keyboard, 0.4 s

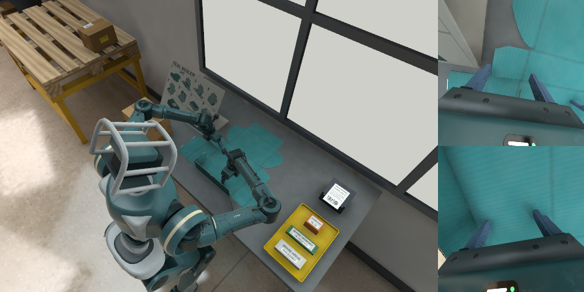R 50 1218 749, -10 99 10, 70 0 71, 90. L -27 1199 966, 25 96 16, 71 -7 -70, 81. Base. Camera 1234, 0 79 61, 100 1 0

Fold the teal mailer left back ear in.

L> d15 r39 s15 k5 l5 x13
